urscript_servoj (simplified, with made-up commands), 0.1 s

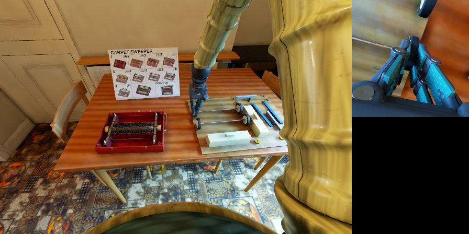R joints 142 -2 0 108 4 -33 -1, 717 -207 839, 0 1 -100, 3 100 1, 12. Torso joints 520. Base. Head -8 44. Camera 131 -12 1372, 71 -11 -70, -15 -99 0
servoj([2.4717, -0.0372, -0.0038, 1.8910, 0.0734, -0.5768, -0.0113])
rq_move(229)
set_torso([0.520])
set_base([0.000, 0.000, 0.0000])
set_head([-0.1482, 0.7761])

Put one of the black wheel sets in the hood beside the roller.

servoj([2.5076, -0.0393, -0.0048, 1.8895, 0.0718, -0.6134, -0.0085])
rq_move(255)
set_base([0.000, 0.000, 0.0005])
